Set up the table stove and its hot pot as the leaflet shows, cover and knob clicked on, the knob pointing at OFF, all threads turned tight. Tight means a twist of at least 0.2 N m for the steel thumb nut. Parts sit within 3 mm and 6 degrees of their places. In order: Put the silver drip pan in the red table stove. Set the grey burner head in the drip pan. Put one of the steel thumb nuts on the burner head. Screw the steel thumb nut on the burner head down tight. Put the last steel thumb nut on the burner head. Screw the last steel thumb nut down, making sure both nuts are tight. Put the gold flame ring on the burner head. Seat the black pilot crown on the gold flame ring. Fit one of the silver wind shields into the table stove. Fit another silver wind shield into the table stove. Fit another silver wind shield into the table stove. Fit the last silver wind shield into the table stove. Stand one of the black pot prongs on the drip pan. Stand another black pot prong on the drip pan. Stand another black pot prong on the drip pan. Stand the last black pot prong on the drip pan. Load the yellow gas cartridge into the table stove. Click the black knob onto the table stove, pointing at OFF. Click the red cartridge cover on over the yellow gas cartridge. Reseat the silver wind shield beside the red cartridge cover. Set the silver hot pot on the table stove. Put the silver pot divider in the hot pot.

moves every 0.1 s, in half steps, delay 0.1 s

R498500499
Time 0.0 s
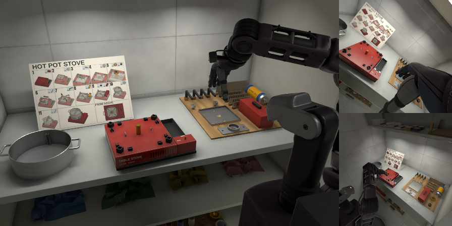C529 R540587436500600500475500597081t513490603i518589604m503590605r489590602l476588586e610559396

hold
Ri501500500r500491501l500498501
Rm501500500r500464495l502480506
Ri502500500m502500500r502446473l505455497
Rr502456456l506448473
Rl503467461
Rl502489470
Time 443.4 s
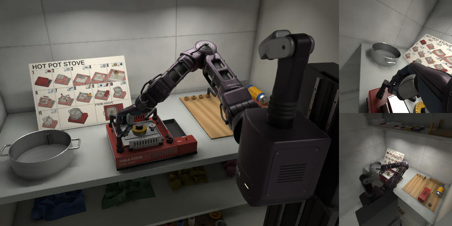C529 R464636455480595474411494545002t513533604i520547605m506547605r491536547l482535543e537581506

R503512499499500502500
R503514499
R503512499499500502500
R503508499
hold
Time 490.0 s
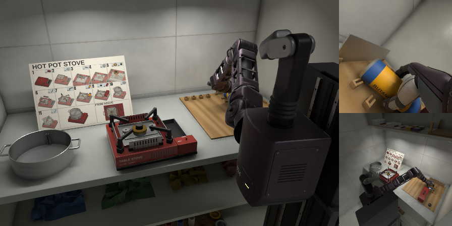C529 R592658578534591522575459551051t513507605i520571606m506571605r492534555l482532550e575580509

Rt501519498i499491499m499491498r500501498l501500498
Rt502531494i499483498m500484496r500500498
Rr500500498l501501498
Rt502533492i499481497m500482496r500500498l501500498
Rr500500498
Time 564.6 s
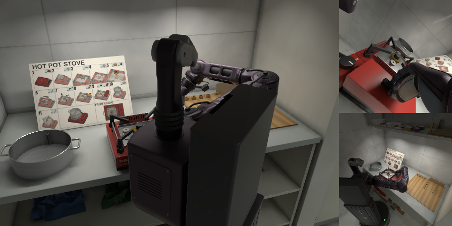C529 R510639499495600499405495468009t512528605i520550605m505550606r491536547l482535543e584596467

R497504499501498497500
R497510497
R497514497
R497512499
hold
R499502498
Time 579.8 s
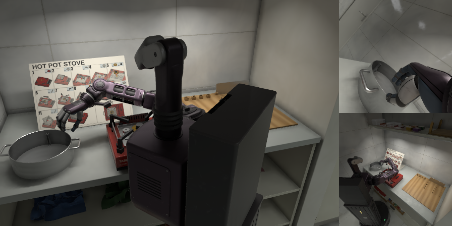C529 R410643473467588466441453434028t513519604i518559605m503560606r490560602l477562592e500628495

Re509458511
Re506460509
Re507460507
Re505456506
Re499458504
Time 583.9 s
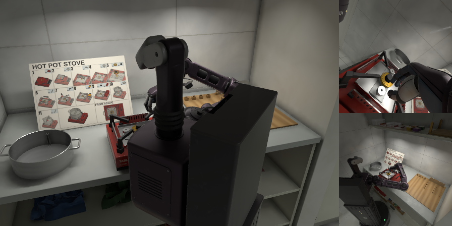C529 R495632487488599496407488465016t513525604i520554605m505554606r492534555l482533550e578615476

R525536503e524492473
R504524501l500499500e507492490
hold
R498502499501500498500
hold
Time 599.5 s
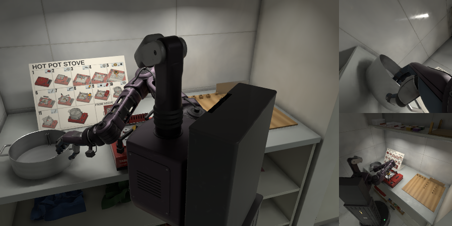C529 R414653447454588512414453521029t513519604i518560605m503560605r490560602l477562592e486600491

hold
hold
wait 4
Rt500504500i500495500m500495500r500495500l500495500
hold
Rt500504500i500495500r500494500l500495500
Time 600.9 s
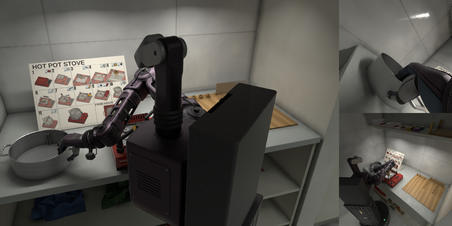C529 R414655447454588512414453521013t513525604i518551605m503551605r490550603l477554592e485600491

Rt500504500i500495500m500495500r500494500
Rt499504500i500500499m500495500r500499499
Rt499504500i500501499m500495500
Rt500504500
Rt500502500m500499500
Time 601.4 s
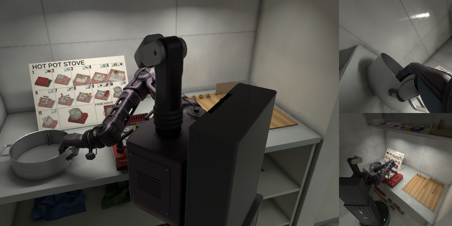C529 R414655447455588512414453521003t513530604i518547605m503544605r490545602l477555592e485600491

Rt501514495i499493498m501496498r500499499l500499500
Rt503524488i499487495m501493496r500497499l500498500
Rt504528484i499485493m501492494
Rm500491495r501496498l500498500
R500498497500500500500t503526486i498486494m500490495r501495498l500498499
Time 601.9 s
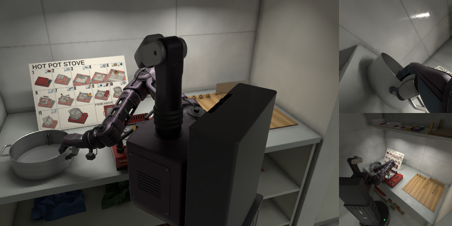C529 R414655447455588511414453522000t514535603i519545604m503542605r489545602l477553592e485600491

Rl501498499
Rr500497499
hold
Rt502531482i495485492m502491494r501496498l499500500
Rt503534478i495482490m502489493
Rt503535477i495481490r501495498
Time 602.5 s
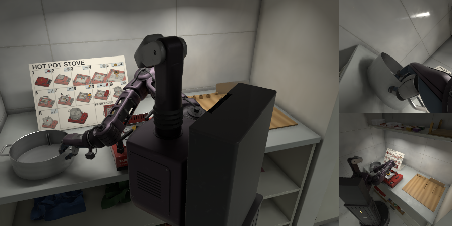C529 R414655446455589511414454522000t514534603i519544604m502541605r490544601l477552591e485600491

Rm502488492l501499500
hold
hold
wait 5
R501492498
R501482498
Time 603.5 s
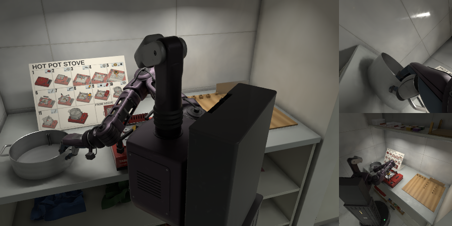C529 R414655446455589511414454521000t514535603i518544604m505541605r490544602l478552591e485600491

R500474497
R500472497
R500478497
R502486497
R502488497
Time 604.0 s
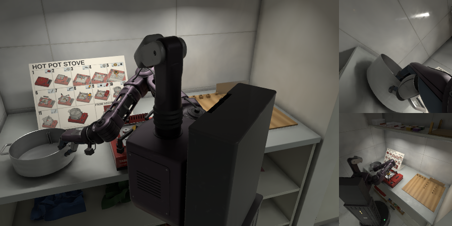C529 R414651447456589511414455522000t514534603i518544604m505541605r490543602l478552591e486597491

hold
R501494498503500507500i498481489m500489493r501495497l499499500
hold
hold
Rt502534478l500499500
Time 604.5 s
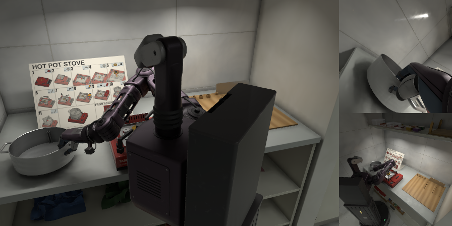C529 R414650447455589511414454522000t514534603i518544604m504541605r491543601l477552591e487597491

hold
hold
Rr500496498l500498500
hold
hold
R501482496l501498499
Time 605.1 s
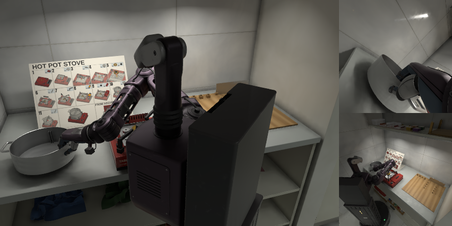C529 R414650447455589511414454522000t514534603i517545604m503541605r490543601l477551592e487597491

R501468496
R501444498504496505500e519458501
R503428500505492506500
R503412500505488506500
R503408500504484508500
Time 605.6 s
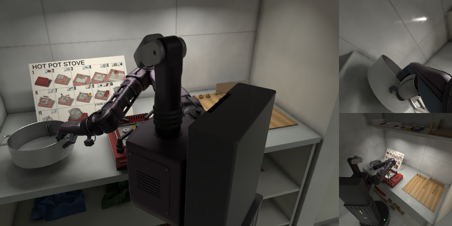C529 R414641447454588511414453519000t514534603i517545604m503541605r490543601l477550591e490590491

R502408501504482508500e555450502
R502410501504484508500e551448497
R503418500504486508500e545458495
R503430500504488508500t501534478l500499500e539470496
R503450500504490505500e530484499
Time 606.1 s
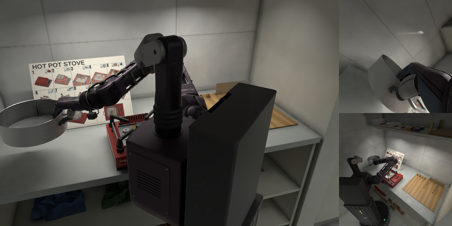C529 R415617447449586506414449505000t514534603i517545604m503541605r490543601l478550591e504575491

R501466498504494505500
hold
R500490497
R502494497499500504500
hold
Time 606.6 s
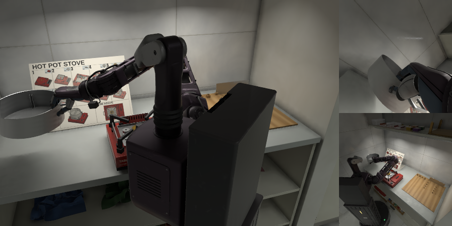C529 R414612447448586505414448501000t514534603i517545604m503541605r490543601l477551591e506574490

R502496497
hold
Rt500534479
hold
hold
B498498500
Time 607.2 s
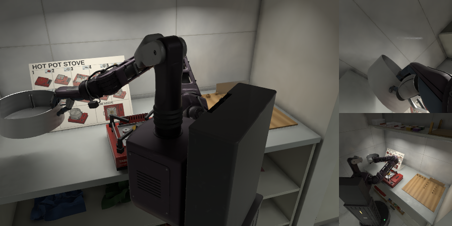C529 R415612447448585504415448501000t513534603i517545604m503541605r490543601l477551591e506574491

B494493500
B487485500
B480476499
B474469498
B468462498
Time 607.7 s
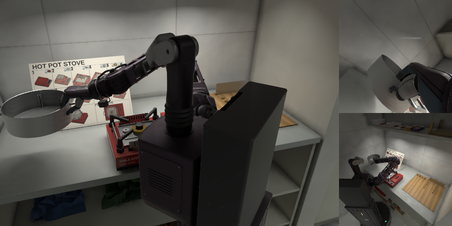C529 R426612451448586504414448501000t513534603i517545604m503541605r490543601l477551591e519574494

B463457499
B460453499
B457449498
B455447498
B454446498
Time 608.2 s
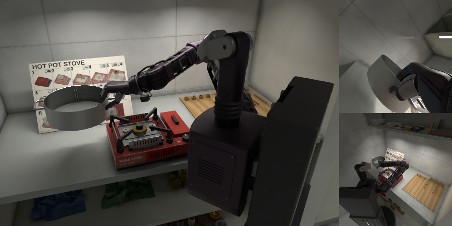C529 R458612461448585505415448502000t513534603i517545604m503541605r490543601l477551591e551574504

B455447498
B458450498
B461454498
B465459498
B469465499
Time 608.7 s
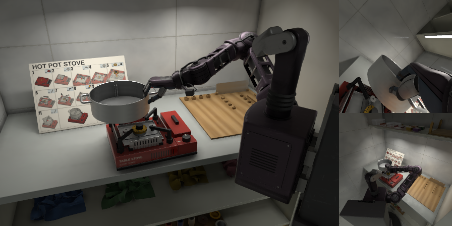C529 R488612471448585505415448502000t513534603i517545604m503541605r490543601l477551591e578574512

B476472499
B483479499
Rt500533479i499481490 B489487499
hold
hold
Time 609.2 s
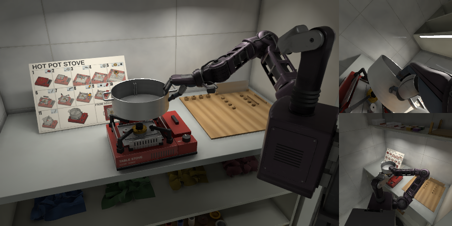C529 R504612476448585505415448503000t513534603i517545604m503541605r490543601l477551591e596574517

hold
hold
hold
hold
hold
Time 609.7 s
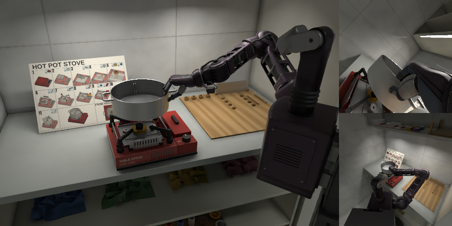C529 R503612476448585505415448503000t513534603i517545604m503541605r490543601l477551591e596574517

R501498496
R497504493
R493512488502498504500
R492524487t499533480l500498499
R494532491
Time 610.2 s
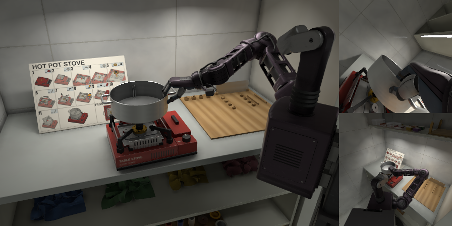C529 R502615474448585505415448502000t513534603i517545604m503541605r490543601l477551591e593576517

R499528494
R502516497
R502506497
hold
hold
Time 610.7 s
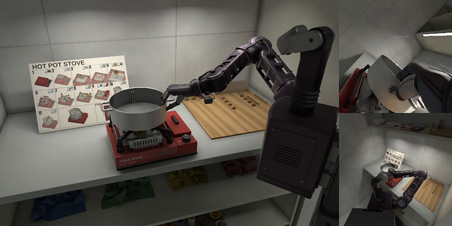C529 R501620474448585505415448502000t513534603i517545604m503541605r490543601l477551591e591580519

hold
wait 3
R502502497499498504500
R503510495497498505500
R505516496497498505500
R504512498
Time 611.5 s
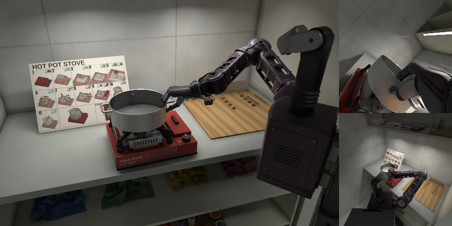C529 R502622474448585503415448502000t513534603i517545604m503541605r490543601l477551591e591582519

R502506497499500504500
R502498497499500504500
hold
hold
hold
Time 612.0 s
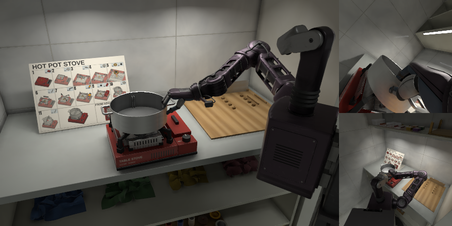C529 R502624474447585502415447502000t513534603i517545604m503541605r490543601l477551591e591584520

hold
Rr500497499l499499500
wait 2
R499502497502498504500
R499508497504498505500
R501510498e499504502
R501506498e500502500
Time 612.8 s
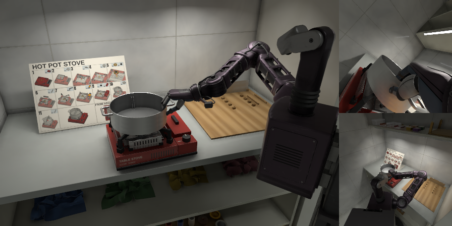C529 R502626474447585502415447501000t513534603i517545604m503541605r490543602l477551591e590585520

Re502504501
hold
R501496498
hold
Rm501490494r501496498l500497500
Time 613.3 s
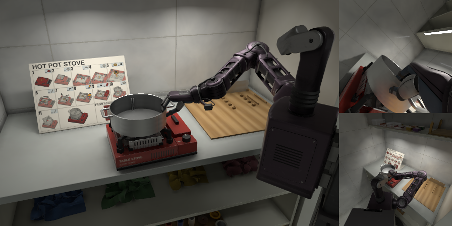C529 R502627474447585502415447501000t513534603i517545604m503541605r490543602l477551591e590585520

hold
hold
hold
Rr500496498l500496499
R502498497502500501500t498518492i500490496m500495497r500498499l500498500
Rt500501500i500499500m500499500r501500500l500501500
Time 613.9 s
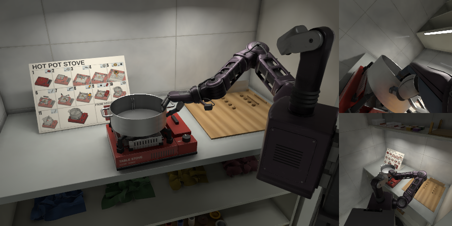C529 R502627474447585502415447501000t513533603i517545604m504541605r490543601l477550592e590585520

Rt500498500i500502500m500502500r500502500l500503500
Rt499496500i500504500m500504500r500505500
Rt499491500i500510500m500512500r500514501l500508500
Rt499488500i500514500m500516500r500509500l500508500
R499500497t500491500i500511500m500512500r500509500l500506500
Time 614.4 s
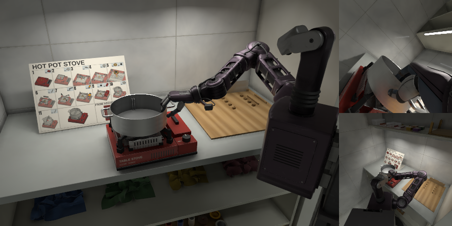C529 R502627474447585503415447501017t513524604i518555605m503552605r490554602l477557592e590585520

Rt500496500i500502501r499504500
hold
Rt500501500
hold
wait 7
R499484497
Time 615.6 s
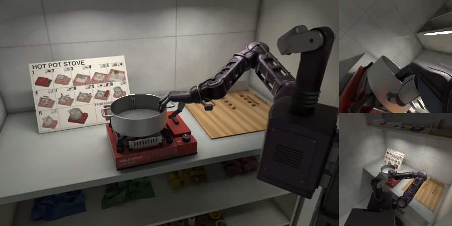C529 R502627474447584503415447501024t513521604i518557606m503558605r489558602l477560592e590585520

R499468497
R499452497
R501446498
R501454498
R499470497
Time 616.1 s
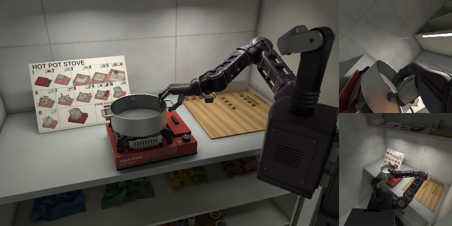C529 R502618474447584503415447501024t513521604i518557606m503558605r489558602l477560592e593580519

R499484497
hold
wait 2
Rt500499501i500502500
Rt500493502i501510502m500505501r500496498l500499500
Rt500482502i501519502m500516502r501483487l502488496
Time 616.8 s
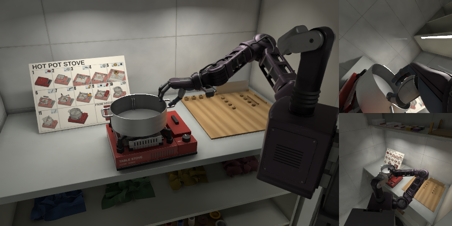C529 R502614474447584503416447501024t513521604i518558606m503558605r489558602l477560592e594577518

Rt500474499i502526499m501526501r502477472l505475483
Rt500476497i502522497m502526499r502481461l506475468
Rt500484497r501494469l502486465
Rr500499482l501496478
Rl500501490
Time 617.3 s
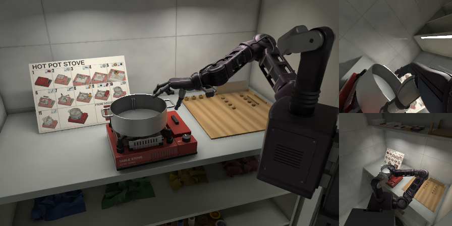C529 R502614474447584503416447501081t512491603i520588605m505588606r491534560l482532556e594577518

Rm500501500r500500498
Rr500500499l500501497
hold
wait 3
R492490509
R483480525500502500500
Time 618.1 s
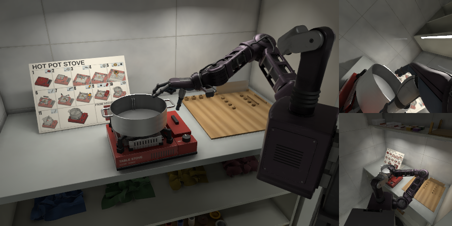C529 R502614474447584503416447501081t512489603i520588605m505590605r491533556l482533550e594577518

R473476547500506500500e511486495
R464476565500508500500
R458484576500510500500
R459494579500510500500
R460502581500510500500
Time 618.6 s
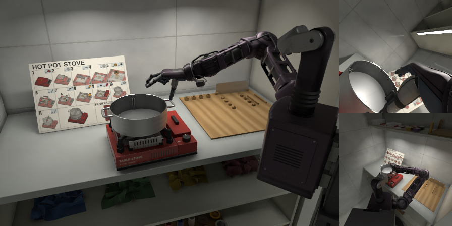C529 R493609489447585505415447506081t512489603i520588605m505590605r491533556l482533550e595576518

R460502577502510501500e487502498
R464508567502508501500
R467512552502508501500
R477526528
R486532500
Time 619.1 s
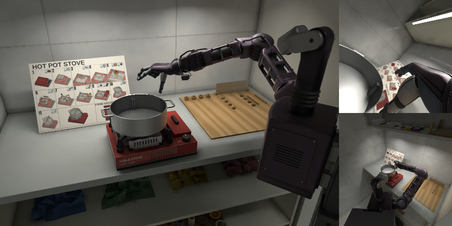C529 R484612507448585510416447512081t512489603i520588605m505590605r491533556l482533550e590578518

R491524484
R492512483
hold
R499500494500500500500
hold
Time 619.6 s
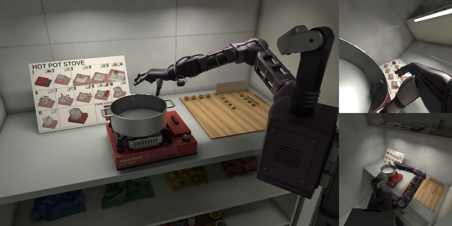C529 R482616505448585510416447512081t512489603i520588605m505590605r491533556l482533550e588581518

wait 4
R499498494
hold
R497498493
hold
R499500494
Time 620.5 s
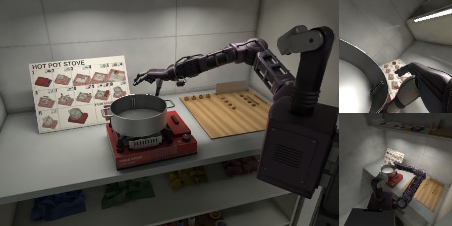C529 R481616505448585510416447512081t512489603i520588605m505590605r491533556l482533550e587581518

R499500494
hold
hold
R501498496
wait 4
Rt501501501
hold
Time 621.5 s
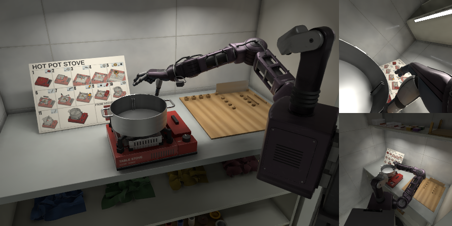C529 R481616504448585510416447512081t512489603i520588605m505590605r491533556l482533550e587581518

hold
Rt502501501
R498500496
hold
R499498494
R499498494
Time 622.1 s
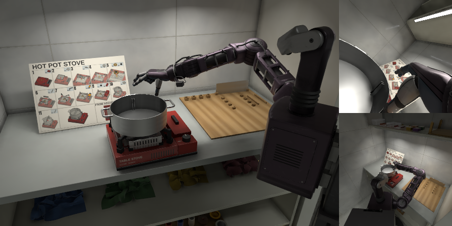C529 R481616504448585510416447512081t512489603i520588605m505590605r491533556l482533550e587581518

hold
Rt503501501
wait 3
Rt503502501
hold
hold
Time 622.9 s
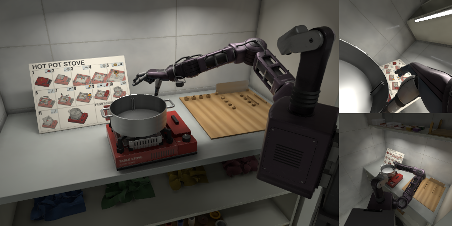C529 R481616504448585510416447512081t513489603i520588605m505590605r491533556l482533550e587581518

R505496503
R509490511
R513478516
R515470517t499499500
R511472512t498499500
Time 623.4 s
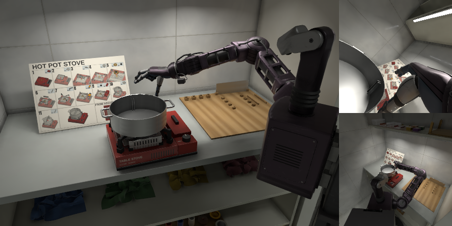C529 R483613507448585510416447512081t515490604i520588605m505590605r491533556l482533550e589580518

R506480506
R502490501
hold
hold
R509502511501504498500t499509502i500495501m500494500e510494500
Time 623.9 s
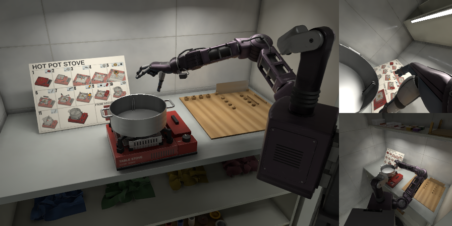C529 R484610508448585510416447512081t513490603i520588605m505590605r491533556l482533550e591577517

R520506531499508497500t499516502i500488501m500488500e519496503
R537512559497516493500t500515501i500489500m500489500e535500509
R552518584497522491500t500510500m500489500e546514517
R565524600498526489500t500507499i500494499m500488500e554524520
R569526605498528489500t500511500i500489500m500488500e556536521
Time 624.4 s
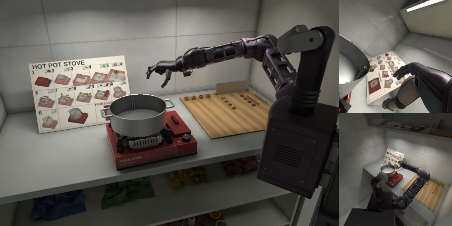C529 R494614526455588515416452526054t513507605i520574605m505573606r491533556l482533550e601579520

R574526605496528488500t500511500i500488500m500488500e558536518
R578526603495528489500t500511500i500488500m500488500e556540516
R583524599495528489500t500510500i500488500m500489500e555534511
R586524597495528489500t500504499i500497499m500497499r500500499
R589522594495528489500t502518494i499490497m500491496r500500498l501500499
